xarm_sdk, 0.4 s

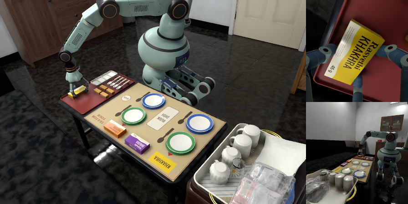R -358 -541 458, -1 -1 -100, 100 -2 -1, 70, tips 0 -45 147, 35 22 146, -35 22 146. Base. Camera 798 -1058 1240, -56 56 -62, 75 66 -8
arm.set_servo_cartesian([-358.4, -541.3, 458.4, -179.6, 0.3, 88.8])
arm.set_gripper_position(416)
arm.move_thumb(0.0, -45.4, 146.5)
arm.move_index(35.5, 21.7, 146.4)
arm.move_middle(-34.7, 22.4, 146.1)
base.move(0.0, 0.0, 0.0)

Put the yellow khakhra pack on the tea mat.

arm.set_servo_cartesian([-358.4, -541.3, 471.4, -179.6, 0.3, 88.8])
arm.set_gripper_position(326)
arm.move_thumb(0.0, -37.8, 145.2)
arm.move_index(31.4, 15.6, 145.4)
arm.move_middle(-31.3, 15.9, 145.1)
base.move(0.0, 0.1, 0.0)
